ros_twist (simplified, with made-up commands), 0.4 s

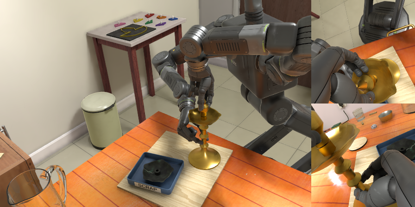R 357 247 92, -42 78 -46, 88 47 0, 4, tips 16 34 124, 16 60 125, 7 45 63, -10 43 56, -22 42 51. L 353 249 233, 25 33 -91, 56 72 41, 38, tips 15 -21 124, 23 -74 126, 6 -73 125, -10 -40 66, -21 -39 59. Base. Camera 635 1002 758, -14 -83 -53, -97 23 -10

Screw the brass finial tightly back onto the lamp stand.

right_twist: {linear: {x: 0.000, y: 0.000, z: 0.000}, angular: {x: 0.00, y: 0.00, z: 0.00}}
right_gripper: {position: 0.000}
right_thumb: {thumb_x: 0.000, thumb_y: 0.000, thumb_z: 0.000}
right_index: {index_x: 0.000, index_y: 0.000, index_z: 0.000}
right_middle: {middle_x: 0.000, middle_y: 0.000, middle_z: 0.000}
right_ring: {ring_x: 0.000, ring_y: 0.000, ring_z: 0.000}
right_little: {little_x: 0.000, little_y: 0.000, little_z: 0.000}
left_twist: {linear: {x: 0.004, y: 0.000, z: -0.001}, angular: {x: 0.00, y: 0.01, z: 2.20}}
left_gripper: {position: 0.038}
left_thumb: {thumb_x: 0.000, thumb_y: 0.000, thumb_z: 0.000}
left_index: {index_x: 0.000, index_y: 0.000, index_z: 0.000}
left_middle: {middle_x: 0.000, middle_y: 0.000, middle_z: 0.000}
left_ring: {ring_x: 0.000, ring_y: 0.000, ring_z: 0.000}
left_little: {little_x: 0.000, little_y: 0.000, little_z: 0.000}
cmd_vel: {linear: {x: 0.000, y: 0.000}, angular: {z: 0.000}}
